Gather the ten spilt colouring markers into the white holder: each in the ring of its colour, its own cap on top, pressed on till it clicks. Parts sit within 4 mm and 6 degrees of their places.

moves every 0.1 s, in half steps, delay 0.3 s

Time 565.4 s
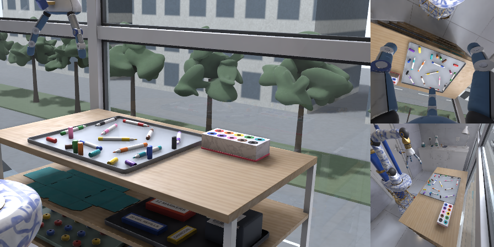C515 R425527538500600500430500571142t500418647i571541647m429541647e392472463

hold
R500496500t500506500i495497500m505497500
R500490500t500512500i490494500m510494500
R500490500i490494500m510494500
Rt500509499i491495499m509495499
Rt500506500i491495500m509495500
Rt500505500i490495500m510495500
Rt500506500i490494500m510494500
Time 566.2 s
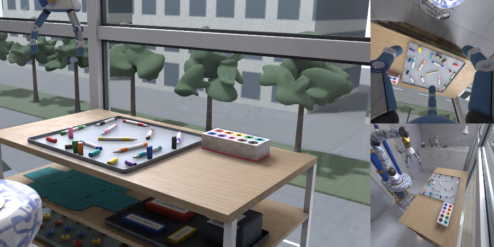C515 R425525538500600500430500571124t500430647i561535647m439535647e392472463

Rt500507500i490494500m510494500
Rt500508500i490494500m510494500
Rt500508500i490494500m510494500 B504501500
Rt500508500i490494500m510494500 B512502500
Rt500508500i490494500m510494500 B522504500
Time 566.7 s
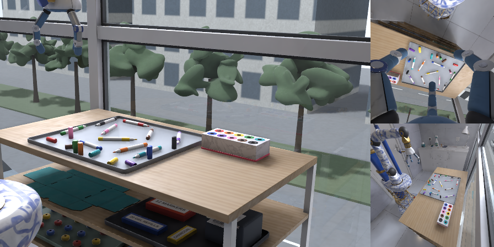C515 R425525538500600500430500571096t500439647i547527647m453527647e392472463

Rt500509500i489494500m511494500 B530506500
Rt500509500i489494500m511494500 B536508501
Rt500512500i495497500m505497500 B541508501
Rt500512500i495497500m505497500 B545509500
Rt500512500 B545509500
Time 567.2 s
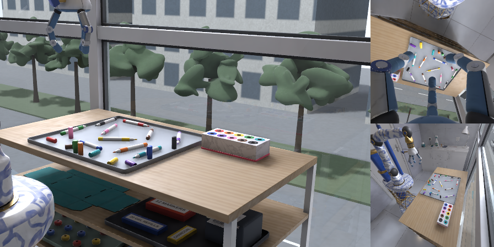C515 R431525546500600500430500571065t500452647i532519647m468519647e396472470

Rt500503499i495497498m505497498 B544509500
Rt500512496i483490493m517490493 B541508501
Rt500504500i500499500m500499500 B536507501
Rt500508499i493496498m507496498 B529505500
Rt500498502i508505503m492505503 B520504500
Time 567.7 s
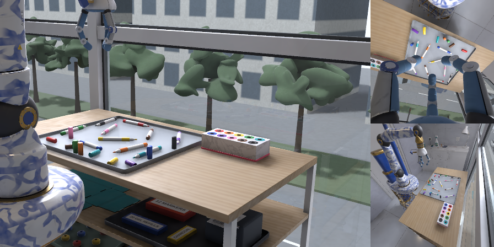C515 R444525566500600500430500571044t500466646i524514646m476514646e409472490

Ri506504502m494504502 B511502500
hold
hold
hold
hold
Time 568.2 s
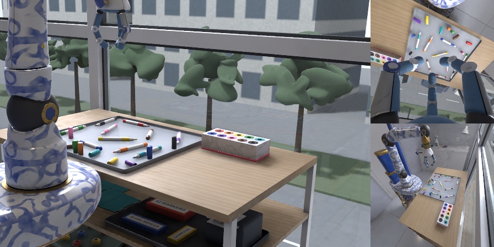C515 R450525576500600500430500571039t500471646i523514646m477514646e417472501

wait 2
R503494499500504500500
R506492499501512498500
R512512496503532499500
R520542492503550499500
R530576491504560498500
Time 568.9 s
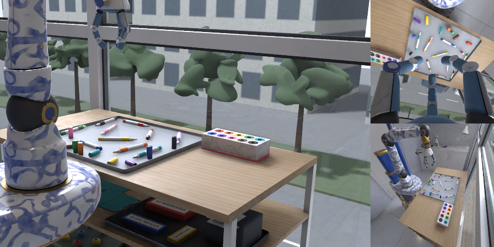C515 R451525576500600500430500572043t500470647i525515647m475515647e417472501

R537600491506564499500
R541616489506562499500
R542624487506558499500
R539628488506550499500
R539632488506544499500
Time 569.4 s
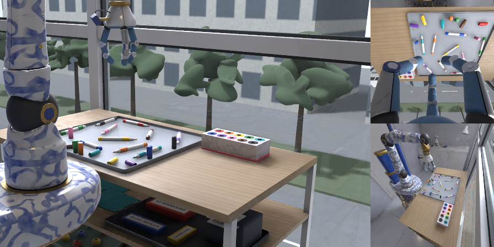C515 R457539574501600502468498595043t500470647i525515647m475515647e417472500

R538632489503536499500
R534628491503530499500
R527614492503520499500
R520596492503510499500
R512566496
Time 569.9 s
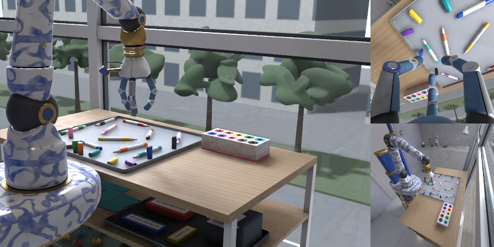C515 R467574570503600505512495599043t500470647i525515647m475515647e424473508

R506540499
R502518501
hold
hold
hold
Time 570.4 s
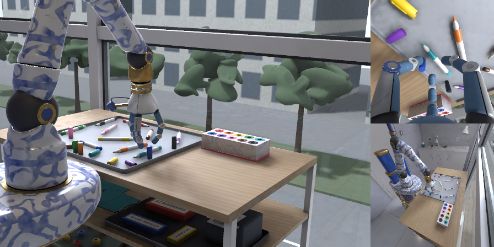C515 R472596569503600506522494597043t500470647i525515647m475515647e433476519

R499504497498486499500t500502499i498499499m502499499
R499510494498474499500t500508498i490494497m510494497
R501518496498480499500t500502499i498498499m503498499
R501524498500492500500t500507498i490494497m510494497
R500526500t500498502i503502502m496502502
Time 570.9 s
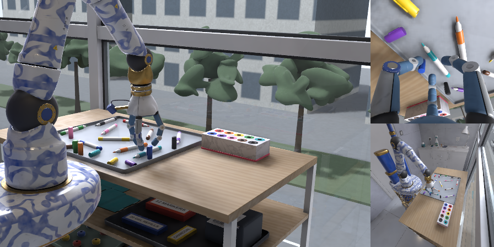C515 R472597569504600506515494599041t500471646i525514646m475514646e433477520

R500526500m496502502
R500522500t500496502
R500514500
hold
hold
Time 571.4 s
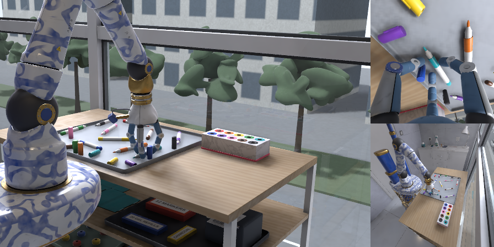C515 R472604568503600506509494599035t500474647i521512646m478512646e436478523

R499506502500500500500
Rt500497501
Ri501500500
hold
Rt500500501i497499500m503499500
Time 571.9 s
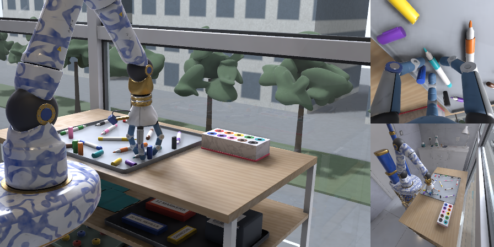C515 R472604568503600505509495599036t500475646i523513647m477513647e437479524

Rt500503501i496498500m505497500
hold
Rt500503501i496497500m505497500
Rt500504501i496497500m505497500
Rt500504500i496497500m505497500
Rt500505500i495497500m505497500
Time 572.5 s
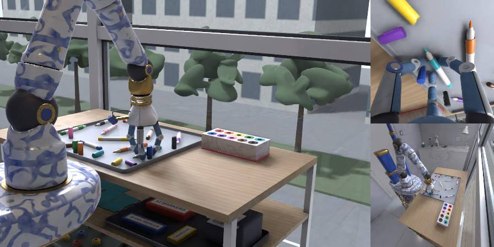C515 R472604568503600505509495599030t500476646i520512647m480511647e437479524

Rt500505500i495498500m505497500
Ri499500499m501500499
Rt500506497i489495494m511494494
Rt500514492i479489487m521489486
Rt500519488i472484480m527485480
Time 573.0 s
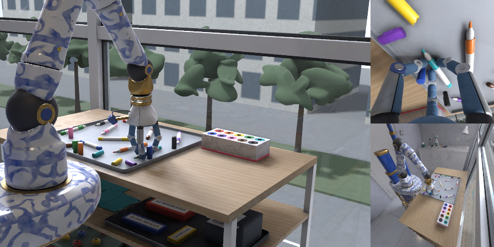C515 R472604568503600505509495599019t500481646i516508647m486508647e437479524

Rt500517490m523489483
Rt500513493i473484481m521495486
Ri476483482m521497487
Ri476482482
hold
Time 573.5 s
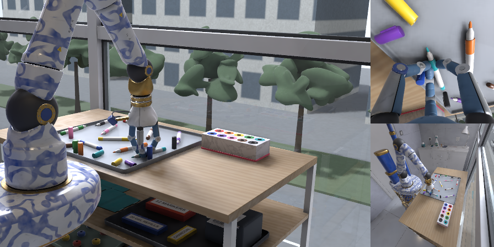C515 R472605568503600505509495599007t500488642i512509645m492497642e437479524

R502500501
R502488501
R506472502i477481482m522498487
R518446505499498497500
R535424509497492493500
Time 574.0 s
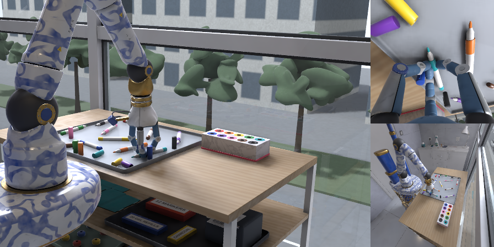C515 R472605568503600505509494599007t500488643i512509645m492497642e437479524

R558416517486474481500i477481482m523499486
R576420523476454467500
R585432527464442460500
R586444526456436457500i477480482m523500486
R586458526448436459500
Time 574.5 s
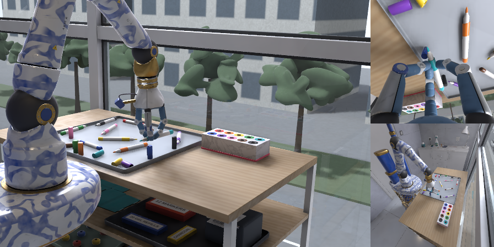C515 R480590570509600502500498600007t500488643i512509645m493497642e433476519

R586464526443436460500
R586470526434440462500
R586476523429444466500m523501486
R586482523424448469500t500513492
R588484522418454472500
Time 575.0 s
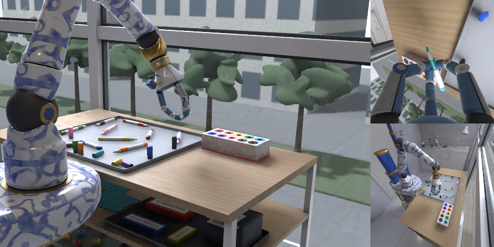C515 R503575576547586480453544577007t500488643i513508645m493497642e435480529

R589488520414462474500
R593492518413468476500t500513493i477479482m524501486e521578581
R598496514412474481500i477479481e528590578
R602500512416482483500m524502486
R598508504433488485500
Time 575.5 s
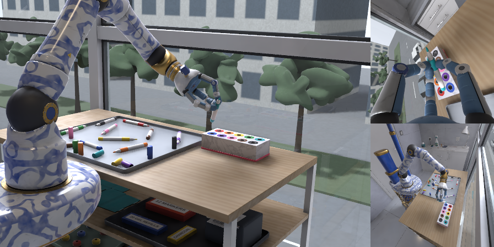C515 R527569580578548460449586505007t500489643i513508645m493497642e441494548

R588514498452494490500
R565514492474496495500
R542514491
R519508493498498499500
hold
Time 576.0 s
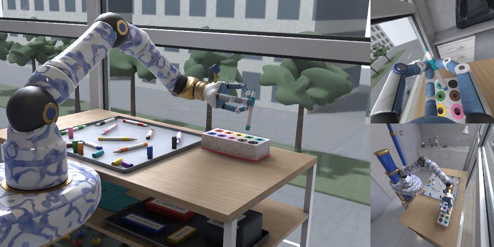C515 R553569582587509452462574444007t500489643i514508646m493498642e451517563

R500500500
hold
R500502500501500498500
R499506502504500493500
R498510503508500488500m524503486
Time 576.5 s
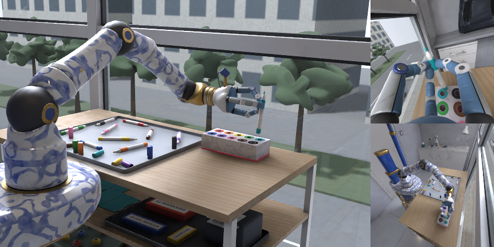C515 R559570581588506453463572441007t500489643i514508646m493498642e454520564

R498512503510500488500
R499514504510500488500
R501514503507500490500
R500514500
R500516500500500500500
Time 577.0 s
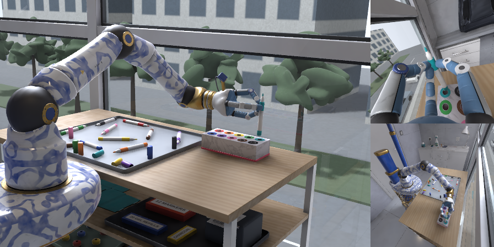C515 R558572581588502453469578445007t500489643i514508646m493498642e454523565

R500514500
R500508500
Rm524504487
hold
hold
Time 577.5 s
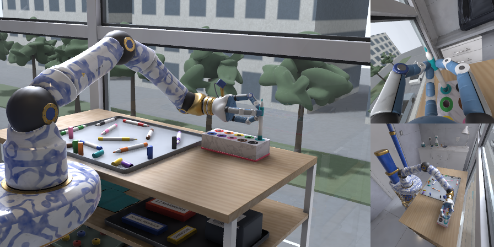C515 R558576581588500453471580447007t500489643i514508646m493498642e454527567

R501510498
R501522498
R500532500
R499532502
R500526500
R500518500
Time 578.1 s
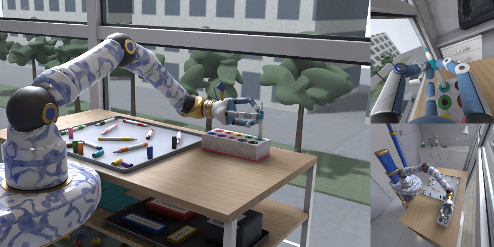C515 R559580581588500453471580447006t500489643i514508646m493498642e455528567

hold
R500502500
hold
Rm524505487
Rt500510495i480486487m518501490
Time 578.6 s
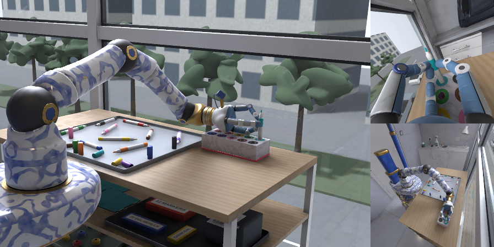C515 R558585581588500453471580447006t500489643i514508646m493498642e455533568

Rt500503498i493494496m506500497
R497498501t500499500i501500500m499500500
R493498503t500499500i501500500m499501500
R491496503t500498500i501500500m498501500
R484490506t500498500i501500500m498502500
R472482510502500501500t500494500i505502499m494505501
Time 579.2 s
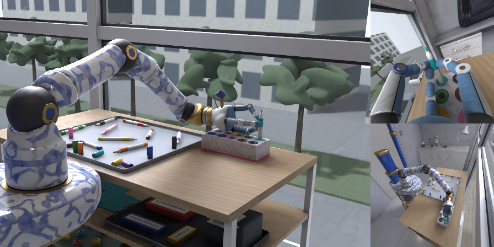C515 R558584582588500453471580447009t500487643i515509646m492498643e455533568

R452468511508500510500t500486502i510505500m486512503
R430454509517500521500i509505500m486512503
R405450500534502536500t500491503m489510503
R387456490547506548500m494506501
R377466484554510552500t500498501m497504501
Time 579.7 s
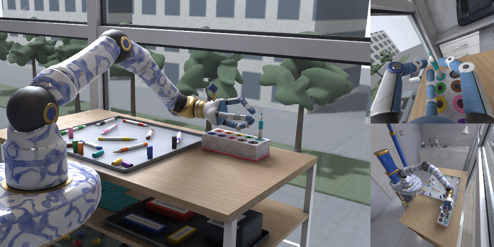C515 R550579584588506454468580450027t500478644i521512646m484506644e451526568

R375476480554514552500
R371486478552518551500
R368494475548520551500
R366502474545522549500
R366508474540522548500
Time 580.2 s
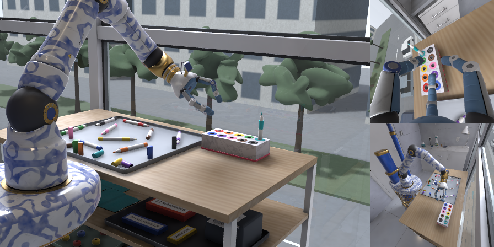C515 R518572582572559463433574488042t500471647i526514646m475514647e440493547

R366516474535522545500
R364522473532522545500
R364530473529520543500
R364538473526520541500
R364548473521518538500
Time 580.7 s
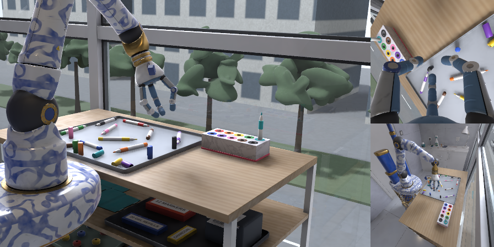C515 R482575576536592482412540525042t500471646i526514646m475515647e430477524

R372556476517516533500
R393562477511512524500
R417564484506506513500
R453554491503502507500
R479538496
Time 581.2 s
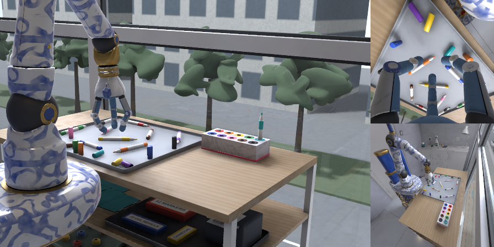C515 R446587569505600499410505544042t500471646i526514646m475515647e422473510

R494520498
hold
hold
hold
R499514502t500505500i496498500m504497500
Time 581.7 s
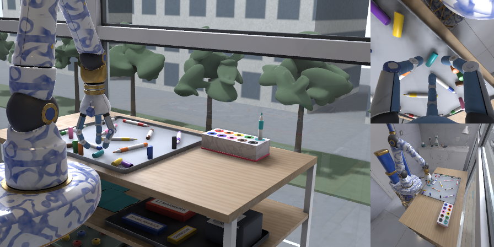C515 R437597568501600500411501545042t500471646i526514646m475515647e423474514

R498528503499500502500
R498534503t500505500m504497500
R500530500t500505500i496498500m505498500
R500520500t500505500i496498500m505498500
R500514500t500505500i496498500m505498500
Rt500505500i496498500m504497500
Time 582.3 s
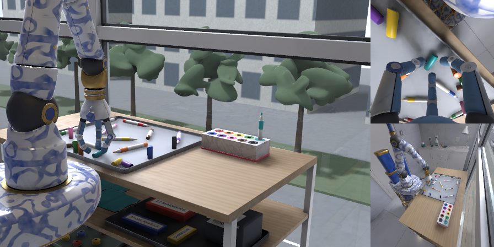C515 R437602568500600500411500545034t500476646i522513646m478512647e425475518

R499508497500500500500t500504500m504498500
Rt500499500i496498500m501499500
Rt500499500i496497500m499500500
hold
Ri497498500
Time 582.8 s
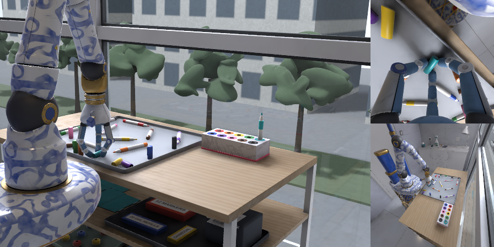C515 R437604568500600500411500545023t500481647i518511646m484510647e426476520

Ri497498500
hold
Ri497497500
Ri497497500
Ri496497500
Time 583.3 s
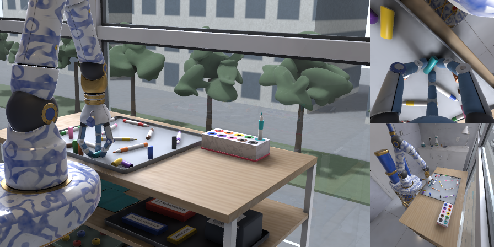C515 R437604568500600500411500545022t500480646i515509646m483509646e426476520

Ri500499500
Rt500507497i493495496m508495496
Rt500513494i485491491m516491491
Rt500517492i480488487m521488488
Ri483487488m515490491
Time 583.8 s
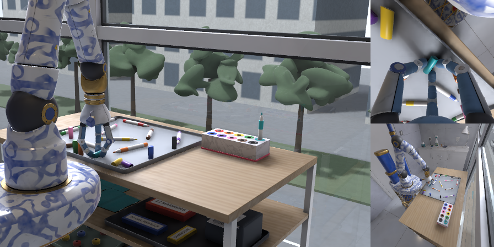C515 R436604568500600500411500545021t500480647i513508646m483510646e426476520

Ri488487491m507492496
Ri491487492m505492496
Ri492487492m505491496
R499504502
R500492500i493486492
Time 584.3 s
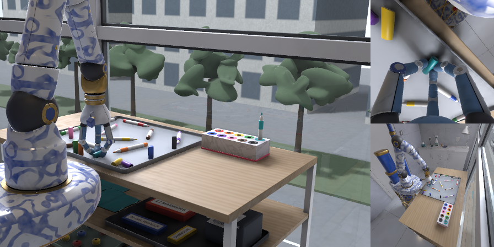C515 R437605568501600500411501545009t500482645i506507643m493507642e426476521

R506476502t500517492i493485493m504490496
R524450504500498500500t500519490
R545428508498496496500t500517492i488491491m510493493
R572418514492484487500
R595418519483470475500
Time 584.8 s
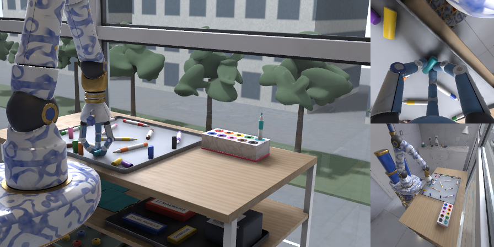C515 R437602568500600500411500545008t500481646i506506643m493505642e425475519

R608430521474460466500
R613440521469454460500
R616448524461450460500
R614454523457450460500i489489491m510491493
R616462521451450461500
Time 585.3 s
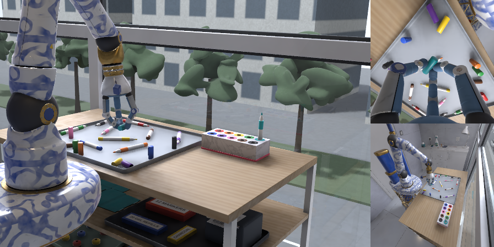C515 R458583571516598491405518526008t500481646i505507643m493506642e424474514

R614468520446452462500
R616472521442456464500
R616474521438460467500
R618478520434462469500
R620484517432466469500
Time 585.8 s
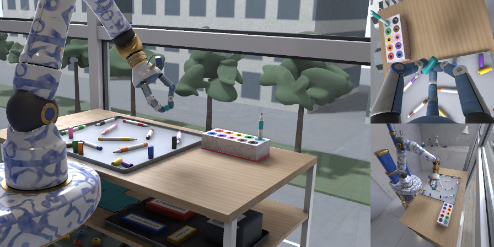C515 R489571576554579470417546470008t500481646i505507643m493506642e432479528

R622488515430472471500
R623490514429478473500
R624496512431484474500
R626502509436488477500i490488491
R616510502451492484500
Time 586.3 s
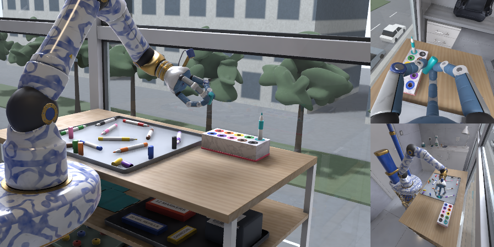C515 R522565580581539456444530423008t500481646i505507643m493506642e442493547

R599516495467494488500
R567518493484496492500
R540516493
R518510495498498499500
hold
